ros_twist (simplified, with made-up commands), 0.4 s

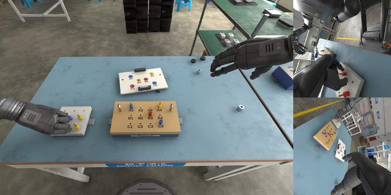R 448 -269 1004, 42 -7 -91, 16 99 0, 96, tips 15 -12 123, 21 106 124, 4 106 125, -13 107 122, -28 104 102. L 348 297 842, 35 -16 -92, 41 91 0, 12, tips 15 -28 124, 15 -65 126, 6 -44 74, -10 -40 66, -22 -39 60. Base. Head 0 44. Camera 140 0 1280, 62 0 -79, 0 -100 0

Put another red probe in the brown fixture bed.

right_twist: {linear: {x: 0.000, y: 0.000, z: 0.000}, angular: {x: 0.00, y: 0.00, z: 0.00}}
right_gripper: {position: 0.096}
right_thumb: {thumb_x: 0.000, thumb_y: 0.000, thumb_z: 0.000}
right_index: {index_x: 0.000, index_y: 0.000, index_z: 0.000}
right_middle: {middle_x: 0.000, middle_y: 0.000, middle_z: 0.000}
right_ring: {ring_x: 0.000, ring_y: 0.000, ring_z: 0.000}
right_little: {little_x: 0.000, little_y: 0.000, little_z: 0.000}
left_twist: {linear: {x: 0.002, y: -0.004, z: 0.000}, angular: {x: 0.00, y: 0.00, z: 0.00}}
left_gripper: {position: 0.012}
left_thumb: {thumb_x: 0.000, thumb_y: 0.000, thumb_z: 0.000}
left_index: {index_x: 0.000, index_y: 0.000, index_z: 0.000}
left_middle: {middle_x: 0.000, middle_y: 0.000, middle_z: 0.000}
left_ring: {ring_x: 0.000, ring_y: 0.000, ring_z: 0.000}
left_little: {little_x: 0.000, little_y: 0.000, little_z: 0.000}
cmd_vel: {linear: {x: 0.000, y: 0.000}, angular: {z: 0.000}}
head: {pan: 0.00, tilt: 0.00}
